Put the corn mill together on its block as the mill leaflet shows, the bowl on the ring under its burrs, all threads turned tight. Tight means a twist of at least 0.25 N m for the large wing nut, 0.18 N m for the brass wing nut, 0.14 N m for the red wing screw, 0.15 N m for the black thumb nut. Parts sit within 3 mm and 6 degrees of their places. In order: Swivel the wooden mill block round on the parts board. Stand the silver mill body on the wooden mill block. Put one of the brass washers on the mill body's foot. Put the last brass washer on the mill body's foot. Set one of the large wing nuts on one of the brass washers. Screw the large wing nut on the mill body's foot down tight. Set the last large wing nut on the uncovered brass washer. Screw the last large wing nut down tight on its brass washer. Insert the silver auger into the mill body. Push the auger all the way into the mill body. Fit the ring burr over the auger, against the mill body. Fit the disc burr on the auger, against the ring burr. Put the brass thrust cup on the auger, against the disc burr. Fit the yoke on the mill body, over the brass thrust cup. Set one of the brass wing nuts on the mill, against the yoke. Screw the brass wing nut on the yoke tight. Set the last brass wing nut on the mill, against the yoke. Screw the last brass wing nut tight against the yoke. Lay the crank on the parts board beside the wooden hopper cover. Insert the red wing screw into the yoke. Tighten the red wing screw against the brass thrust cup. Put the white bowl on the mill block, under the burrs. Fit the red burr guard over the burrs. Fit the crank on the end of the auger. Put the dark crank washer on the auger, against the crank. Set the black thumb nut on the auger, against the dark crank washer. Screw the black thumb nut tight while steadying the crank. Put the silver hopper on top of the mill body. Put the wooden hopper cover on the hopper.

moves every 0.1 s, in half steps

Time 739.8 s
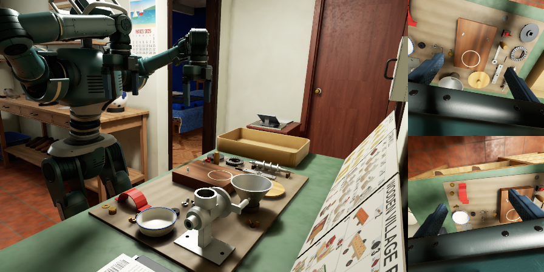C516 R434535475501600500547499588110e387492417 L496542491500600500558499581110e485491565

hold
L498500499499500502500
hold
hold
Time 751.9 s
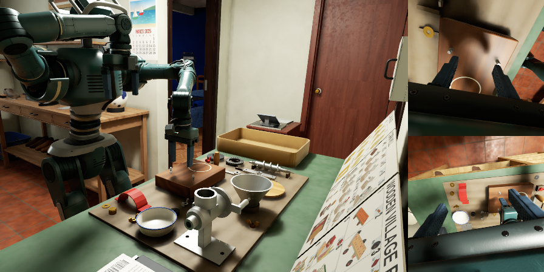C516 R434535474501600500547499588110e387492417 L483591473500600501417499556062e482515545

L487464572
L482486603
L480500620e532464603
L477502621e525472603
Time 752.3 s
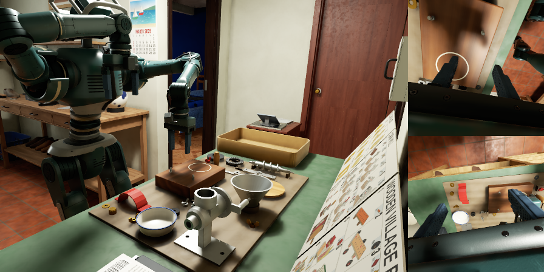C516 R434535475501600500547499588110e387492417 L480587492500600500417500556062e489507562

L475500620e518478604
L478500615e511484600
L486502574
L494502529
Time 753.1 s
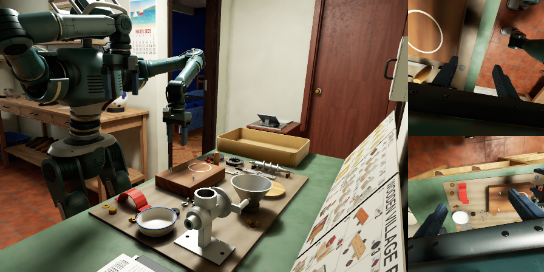C516 R434534475501600500547499588110e387492417 L476587514500600501417499556062e491504581

B500498505
B501493518
B503486536
B504479552
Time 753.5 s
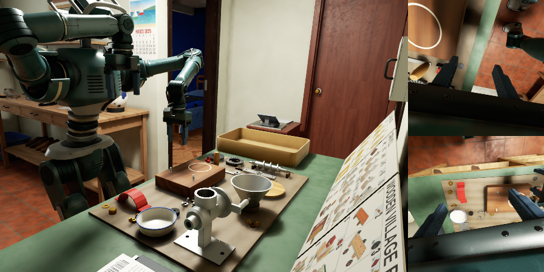C516 R436534475501600500542500591110e392492415 L476587516499600501415499552062e488504584

B505476562
B505474565
B505476560
B504481548
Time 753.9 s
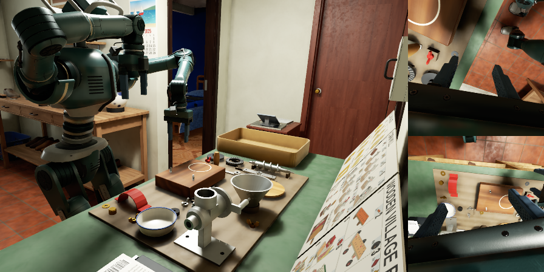C516 R444535476500600500528500596110e412492409 L476587523499600501407499538062e476504593

B502488532
B501495514
hold
hold
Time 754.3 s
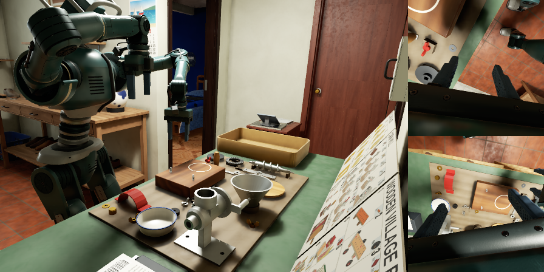C516 R447535477500600500520499598110e419492408 L476587527499600501405499530062e472504596

hold
hold
R527516462500526500493
R554534422500554500485
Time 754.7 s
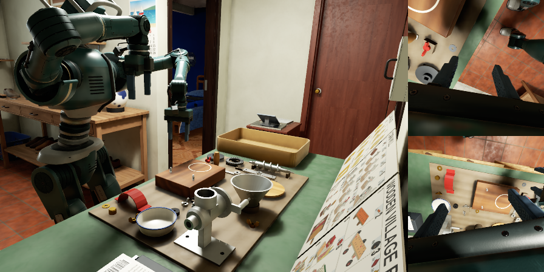C516 R449535475501600500526500597105e418493407 L476587527499600501405499530062e472504596

R570542401500568500500
R569542403500568500492
R568542405498568499500e477522479
R568542405498568499493
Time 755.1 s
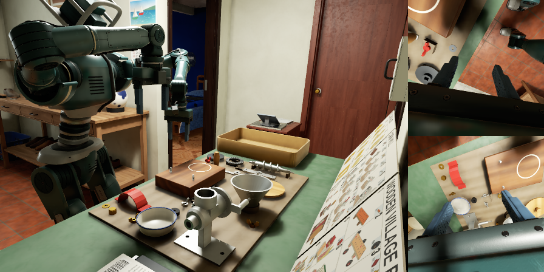C516 R463544455500600501568499574088e412500401 L476587527499600501405499530062e472504596

R569540403498568499500
R568540405498566499493
R568540405498566499500
R568540405498566499496
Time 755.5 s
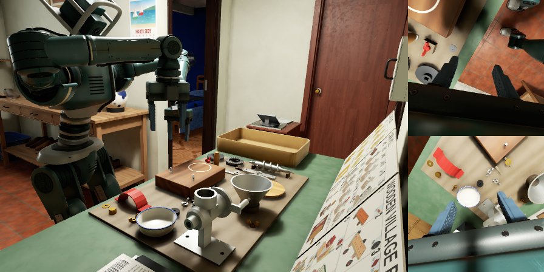C516 R477552435500600501594500534074e411504399 L476587527499600501405499530062e472504596

R568542405499568497500
R568540405499568497500
R568540405498568499500
R570540406498566499500
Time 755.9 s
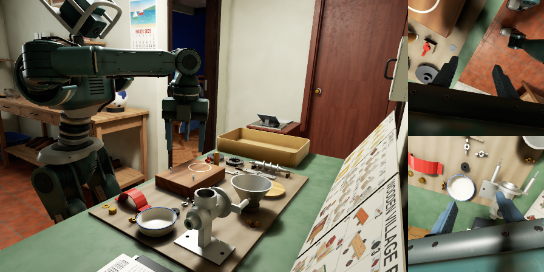C516 R491561416500600501599500486070e417508402 L476587527499600501405499530062e472504596

R564538412498562499500
R561536417498560499500
R547544436497546496500
R531556462497528496500
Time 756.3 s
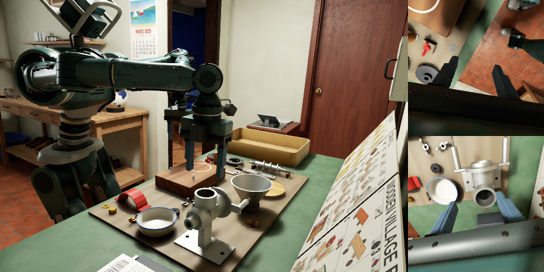C516 R503569399500600501585501447070e429514411 L476587527499600501405499530062e472504596

R515546481498514499500
hold
hold
R502500501
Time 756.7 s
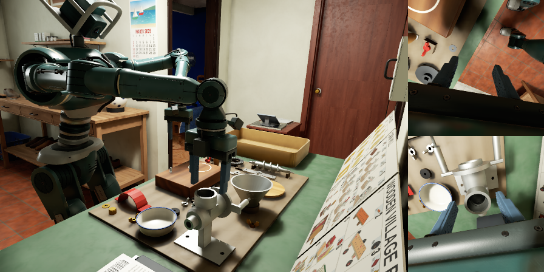C516 R505575397500600501582500442070e432517413 L476587527499600501405499530062e472504596

hold
hold
R501512503
R503530504
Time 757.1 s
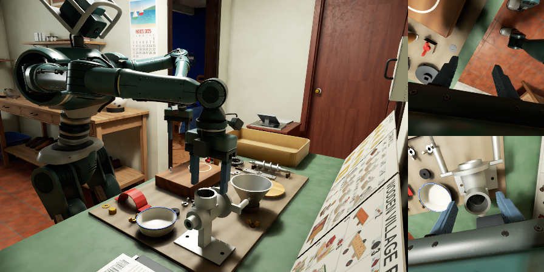C516 R505576397500600500582500442070e432517413 L476587527499600501405499530062e472504596

R503544504501500498500
R504548505
R504548505
R504544505
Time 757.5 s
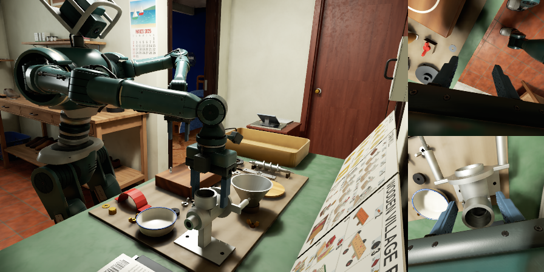C516 R506585397501600501582500442070e433522414 L476587527499600501405499530062e472504596

R503540504
R502532501
R500528500
R500526500
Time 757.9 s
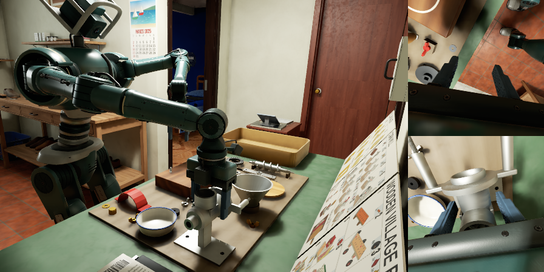C516 R506593398501600501581500442070e434526416 L476587527499600501405499530062e472504596

R500518500
hold
R500500500
R500500500500500500460
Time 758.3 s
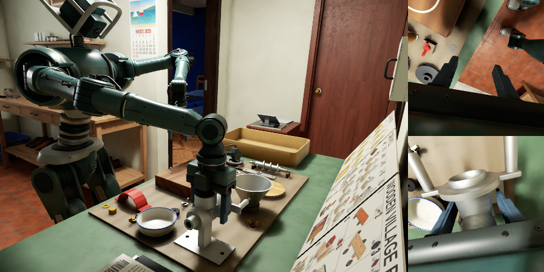C516 R506595398501600501581500442070e434527416 L476587527499600501405499530062e472504596

R500500500500500500460
R500500500500500500460
R500500500500500500460
R501500498500500500490
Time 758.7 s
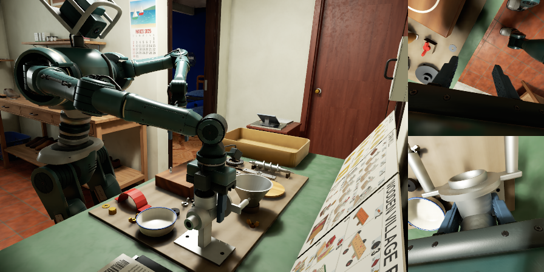C516 R506595398501600501582500442052e434527416 L476587527499600501405499530062e472504596

R501500498500500500490
R501498498500500500490
R501492498
R501484498
R501474498
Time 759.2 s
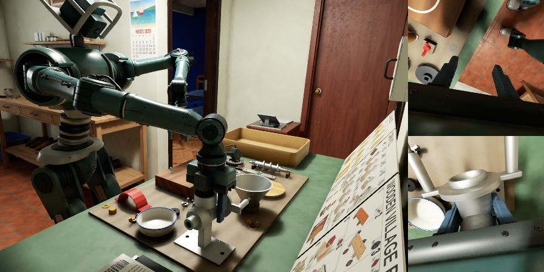C516 R506595398501600501582500442052e434527416 L476587527499600501405499530062e472504596

R500462500
R502456501
R503450504
hold
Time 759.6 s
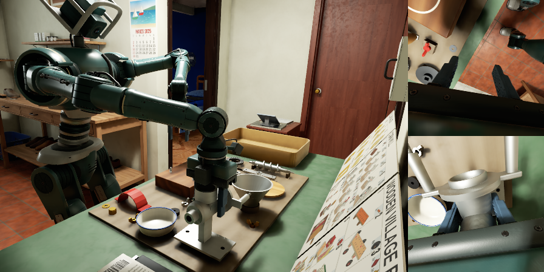C516 R506591398501600501582500442052e434525415 L476587526499600501405499530062e472504596

hold
hold
hold
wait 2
R498484504
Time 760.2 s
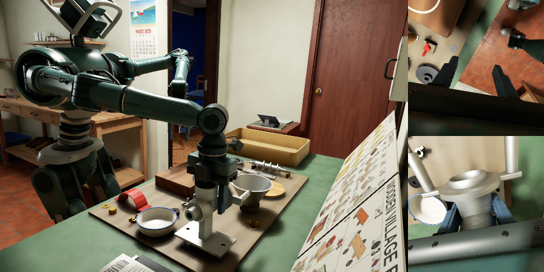C516 R507590398501600501582500442052e433524415 L476587526499600501405499530062e472504596

R496482503
R496482503
hold
hold
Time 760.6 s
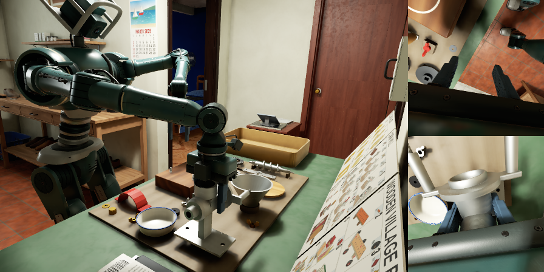C516 R506589398501600501582500442052e433524414 L476587526499600501405499530062e472504596

hold
R497480510e494480495
R495472518
R491462529
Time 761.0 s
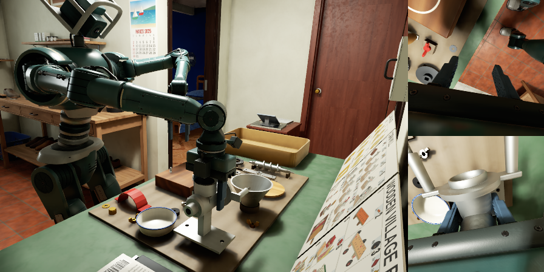C516 R506588400501600501582500442052e432522413 L476587526499600501405499530062e472504596

R490458540
R485458555
R483462568
R478466585
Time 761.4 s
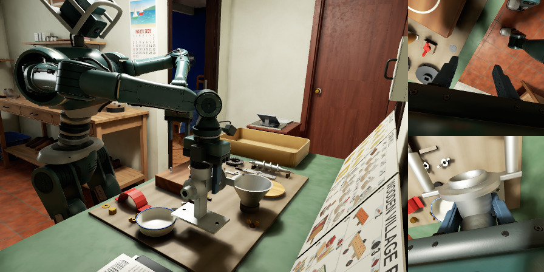C516 R503583410501600501581500442052e428517409 L476587526499600501405499530062e472504596

R476468598500502500500
R474466606
R474464606
R473462608
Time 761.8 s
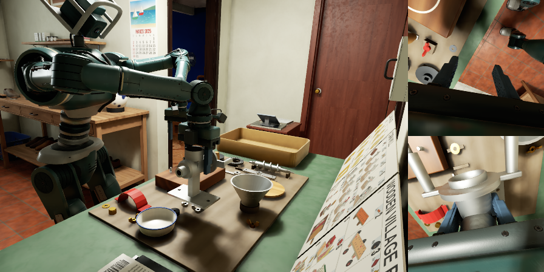C516 R497578433501600501581500441052e426514408 L476587527499600501405499530062e472504596

R473464608500500500500
R474464606
R477466605e521478525
R476468598e522478527
